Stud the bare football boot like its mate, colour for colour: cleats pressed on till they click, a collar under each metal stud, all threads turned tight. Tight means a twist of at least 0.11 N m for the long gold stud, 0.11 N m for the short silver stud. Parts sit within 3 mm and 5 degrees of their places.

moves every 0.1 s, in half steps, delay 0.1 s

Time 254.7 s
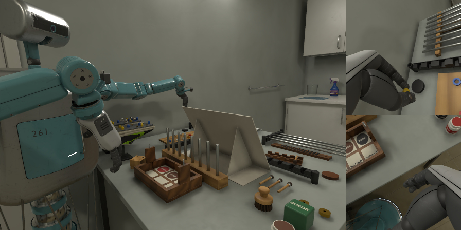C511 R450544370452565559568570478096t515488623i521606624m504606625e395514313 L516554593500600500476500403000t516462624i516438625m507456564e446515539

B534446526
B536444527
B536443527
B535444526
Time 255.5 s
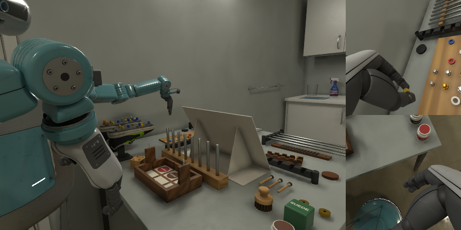C511 R461544328444565551571570489096t515488623i521606624m504606625e414514263 L490554559500600500491500400000t516462624i516438625m507456564e429515494

B521466517
B516474513
B511482509
B506491504
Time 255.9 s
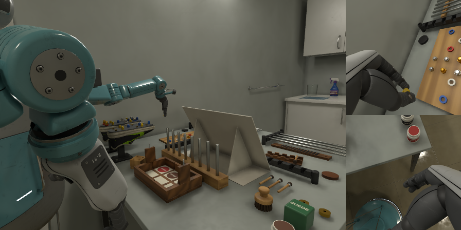C511 R465544316441565548571570492096t515488623i521606624m504606625e422514248 L484554548500600500496500400000t516462624i516438625m507456564e425515479

hold
hold
L500502502
hold
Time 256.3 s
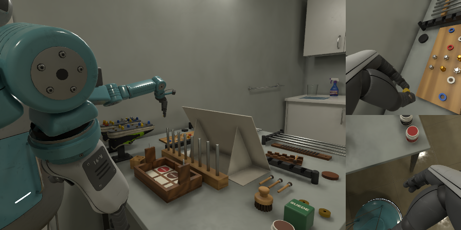C511 R465544316441565548571570493096t515488623i521606624m504606625e424514245 L483554547500600500496500400000t516462624i516438625m507456564e425515477

hold
hold
hold
L483498487500500496500
L464496475499502492500e440542505
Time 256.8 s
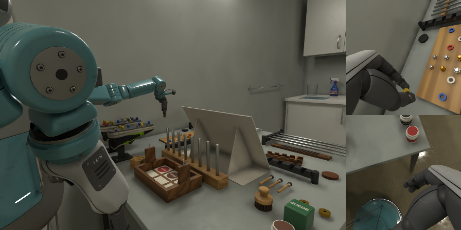C511 R465544315441565548571570493096t515488623i521606624m504606625e424514245 L483554547500600500496500400000t516462624i516438625m507456564e425515477

L445492464499502482500t501493498m500500501e414564499
L436488459498504472500t501491497i501507498m500499500e399570490
L432486455497504466500t501490497i501508498m500499499
L430484456497506466500t501489496i501510497
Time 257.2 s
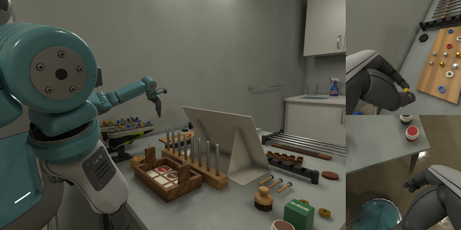C511 R465544315441565548571570493096t515488623i521606624m504606625e424514245 L474552540513599499495500400000t516461624i516438625m507456565e408527477

L430484456497506466500t501488496i502511497
L430488456497506466500t501487496i502513496m500500499
L432488454495506464500t501488496
L432490454495506464500
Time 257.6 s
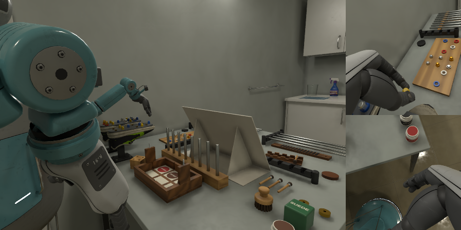C511 R465544315441565548571570493096t515488623i521606624m504606625e424514245 L460549531536593497491501400000t516460624i516438625m507455563e389541469

L432494455495506468500e435542441
L438500459496504476500e439532443
L459516471497502486500e460524455
L481532488t501490496i502510497
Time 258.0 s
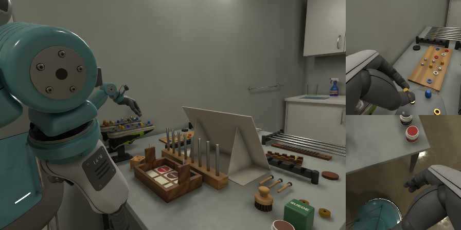C511 R465544315441565548571570493096t515488623i521606624m504606625e424514245 L447547521556583494488501401000t516461624i515439625m507455563e376550457

L496526496t501491497i502509498
Lt500495499i500505499
Lm500500501
hold
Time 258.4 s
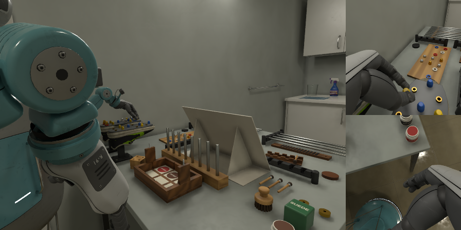C511 R465544315441565548571570493096t515488623i521606624m504606625e424514245 L445552520558581493487500401000t516461624i516438626m507455563e374553452

Lt501494498m500500502
hold
L500502502498500500500
L500506504490500499500
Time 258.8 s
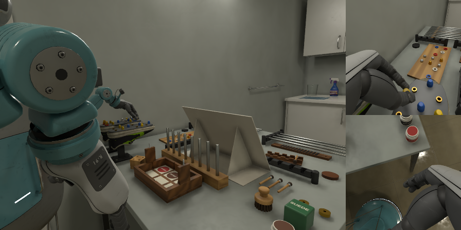C511 R465544315441565548571570493096t515488623i521606624m504606625e424514245 L445552520558581493487500401000t516461625i515438626m507455564e374553452

L500510506480500502500
L501512508476500502500
L501514508478500502500
L500514506486500501500
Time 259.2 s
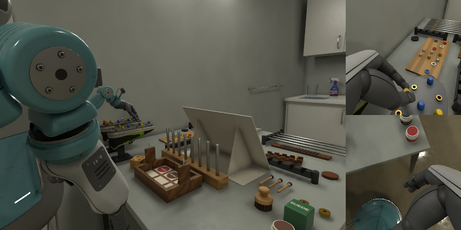C511 R465544315441565548571570493096t515488623i521606624m504606625e424514245 L445553520557580483487488401000t516461625i515438626m507455565e375551455

L498514502
L500512500
L500510500
L500508500
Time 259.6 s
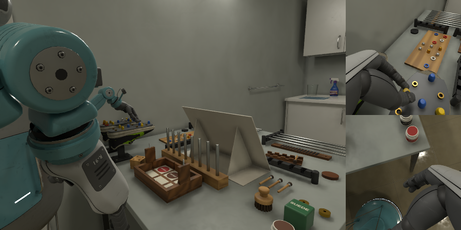C511 R465544315441565548571570493096t515488623i521606624m504606625e424514245 L445556521557579478487482402000t516461625i515438626m507455565e376550456

L500508500
L500506500
L500504500
hold
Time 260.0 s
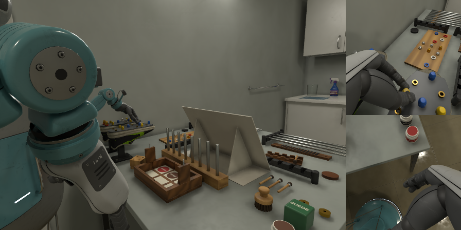C511 R465544315441565548571570493096t515488623i521606624m504606625e424514245 L445558521557579478487482402000t516461625i515438625m507455565e376551456

L500502500
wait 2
Lt500497499i500503499
Lt500499500i500501500
Lt500501500i500499500
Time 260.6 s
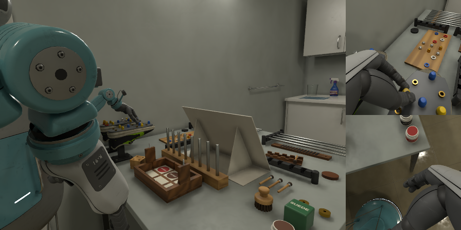C511 R465544315441565548571570493096t515488623i521606624m504606625e424514245 L445558521557579478487483402000t516462625i515438625m507455565e376551456

Lt500501500i500498500
Lt500502500i499497500
Lt500503500i499496500
Lt500508499i499493500m500500502
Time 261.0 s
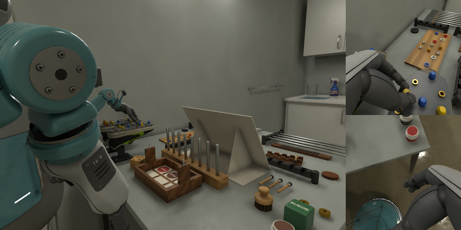C511 R465544315441565548571570493096t515488623i521606624m504606625e424514245 L445558521557579478487482402002t516464625i515438625m507455565e376551456

Li500492500
Lm500502505
Li500494501m499501504
L500502502m499500506
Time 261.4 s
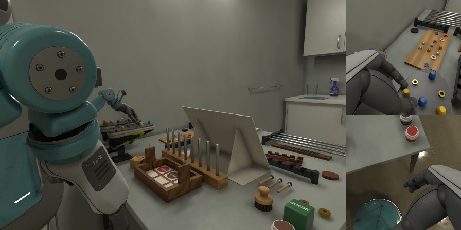C511 R465544315441565548571570493096t515488623i521606624m504606625e424514245 L445558521557579478487483402012t516471624i516433624m507456568e376551456

L500500504m500500502
L502496506500500504500i499496501m500500502
L502492504503502510500m500500502
L504486502508502519500i499498501
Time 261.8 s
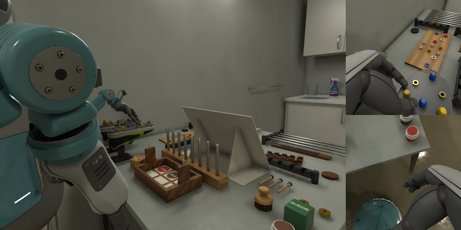C511 R465544315441565548571570493096t515488623i521606624m504606625e424514245 L445557521556580479488482402013t516472624i516430625m506456572e376551456

L506478500515502531500i500503500
L506476503517504541500t499499501i500507500m500500501
L507480507520506547500t499500500i500505499
L509488511520504548500t500495499i501508498m500500499e521450538
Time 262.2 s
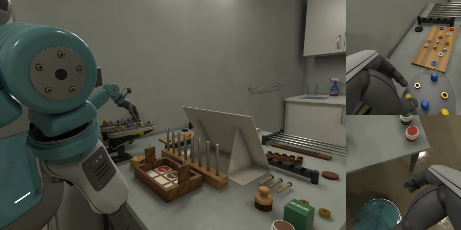C511 R465544315441565548571570493096t515488623i521606624m504606625e424514245 L445554522538591485489489401013t515472624i515431626m506456574e376543462

L509492513520504545500t500499500i500503499m499500500e533470531
L507496511515504537500t501495499i501506499m500500499e530478524
L505500508510502527500t501492498i501509498m500500497
L502500506507502515500t501490497i501511497
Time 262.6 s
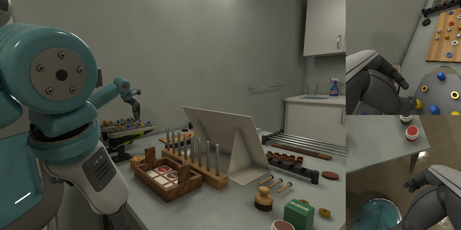C511 R465544315441565548571570493096t515488623i521606624m504606625e424514245 L445553525507600497488498401007t515469624i516437625m506457574e381536468

Lt499504501i499496501m500500502
L500500500500500502500m500500502
Lm500500502
Lm500500501
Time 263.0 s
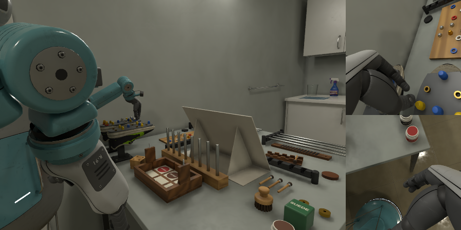C511 R465544315441565548571570493096t515488623i521606624m504606625e424514245 L445553526500600500487500401004t515467623i516439624m506457573e383534470

hold
L500504500
L500510500
L498514500
L498518500
